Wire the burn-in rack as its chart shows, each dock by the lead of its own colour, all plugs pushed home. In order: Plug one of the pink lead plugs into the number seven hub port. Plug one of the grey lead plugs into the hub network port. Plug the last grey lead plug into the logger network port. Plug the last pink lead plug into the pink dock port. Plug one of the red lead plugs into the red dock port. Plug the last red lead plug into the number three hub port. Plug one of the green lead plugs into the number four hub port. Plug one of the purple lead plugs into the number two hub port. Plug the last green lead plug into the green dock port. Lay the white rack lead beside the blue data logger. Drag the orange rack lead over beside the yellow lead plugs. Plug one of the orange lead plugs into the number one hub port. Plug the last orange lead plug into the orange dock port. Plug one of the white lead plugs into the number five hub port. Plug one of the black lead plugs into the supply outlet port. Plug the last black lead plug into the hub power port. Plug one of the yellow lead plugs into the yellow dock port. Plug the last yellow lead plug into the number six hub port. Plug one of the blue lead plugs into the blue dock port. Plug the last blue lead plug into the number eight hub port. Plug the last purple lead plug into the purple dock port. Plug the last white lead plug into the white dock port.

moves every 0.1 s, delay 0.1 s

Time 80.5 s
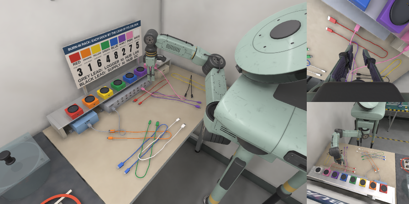C542 R494650474500600501516499599027e577617450

R491506484499482500500
R491507486499482500500
R491507486500482500500e495504503
R491507486500482500500
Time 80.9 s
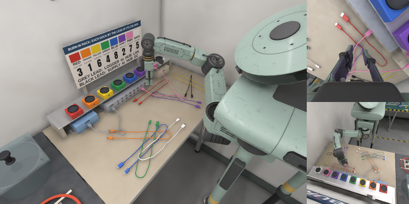C542 R491653467500600500489500599028e576616450

R490507486500482500500
R491508486500482500500
R491509486500482500500e494506502
R491508486500482500500
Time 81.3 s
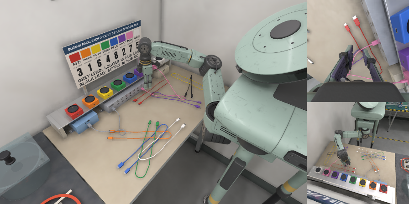C542 R487656461500600501463500593027e573619451

R491507486499482500500
R491509485499481500500e495499500
R491512484500482500500e498492498
R491518485500484500500
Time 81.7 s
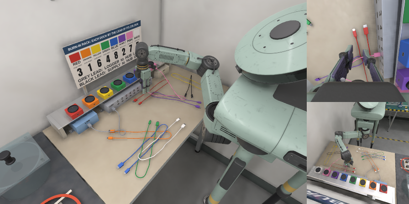C542 R483660455500600500440500580027e570620452

R491525485500486500500e495509503
R493525490500492501500
R495520493500497501500
R498511497
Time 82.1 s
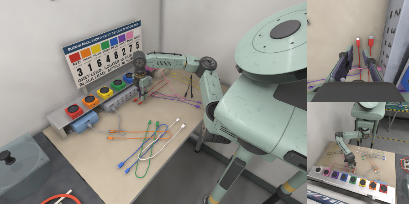C542 R479669450500600500428500569028e569622452

hold
hold
hold
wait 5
R500502501500499500500
